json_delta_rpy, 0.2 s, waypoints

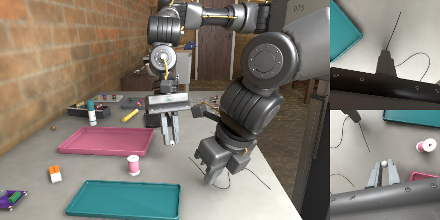R 585 -25 63, 5 34 -94, 99 -14 0, 15. L 555 113 27, 6 -39 -92, -99 -14 0, 0. Base. Camera 808 463 331, -37 -87 -33, -92 40 -2

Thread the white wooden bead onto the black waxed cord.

{"right": {"position": {"x": -32.1, "y": 4.9, "z": -26.6}, "rotation": {"roll": 10.0, "pitch": -1.6, "yaw": 8.1}, "grip": 0.09}, "left": {"position": {"x": 0.4, "y": 0.1, "z": -0.3}, "rotation": {"roll": 0.3, "pitch": 0.2, "yaw": -0.3}}}
